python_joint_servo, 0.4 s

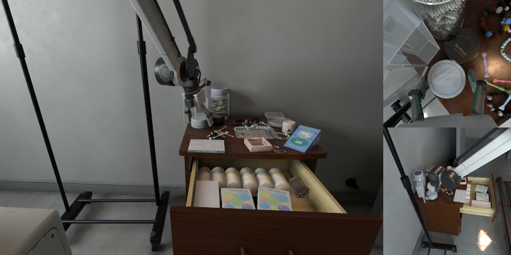R joints 19 62 136 -4 70 12, 843 -297 156, 31 -17 -94, -50 -87 0, 97. Torso joints 94. Base. Camera 0 -345 441, 93 10 -35, 9 -100 -3
arm.servo_j([0.331, 1.075, 2.377, -0.068, 1.216, 0.202])
arm.gripper.move(0.097)
torso.move(0.094)
base.move(0.000, 0.000, 0.000)

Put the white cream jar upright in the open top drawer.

arm.servo_j([0.332, 1.075, 2.377, -0.068, 1.216, 0.202])
arm.gripper.move(0.057)
